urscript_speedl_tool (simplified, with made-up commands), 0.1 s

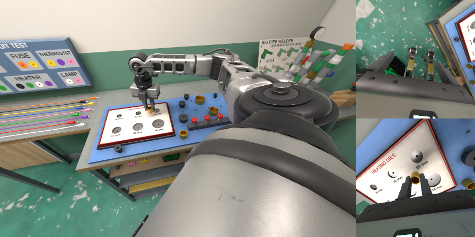R -136 374 433, 0 100 -1, 99 0 -15, 23. L -338 158 2, 0 100 0, 60 0 80, 110. Base. Head -53 46. Camera 1215, 0 72 70, 100 0 0

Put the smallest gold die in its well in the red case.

right: speedl(in_tool([-0.031, -0.227, 0.018, -0.02, 0.02, -0.19]), a=5)
right: rq_move(253)
left: speedl(in_tool([0.000, 0.000, 0.000, 0.00, 0.00, 0.00]), a=5)
left: rq_move(0)
set_base([0.000, 0.000, 0.00])
set_head([0.00, 0.00])
